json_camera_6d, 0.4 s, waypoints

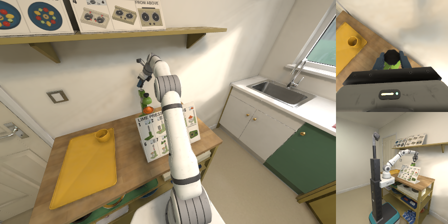R -209 -211 874, -53 50 68, 38 -58 72, 40. Base. Camera 726, 0 -78 -63
{"arm": {"position": [-0.209, -0.211, 0.874], "rotation": [-0.758, -0.641, -0.123, 0.377, -0.584, 0.719], "gripper": 0.040}, "base": [0.000, 0.000, 0.000]}

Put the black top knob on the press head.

{"arm": {"position": [-0.210, -0.202, 0.880], "rotation": [-0.755, -0.643, -0.132, 0.375, -0.587, 0.717], "gripper": 0.037}, "base": [0.000, 0.000, 0.000]}
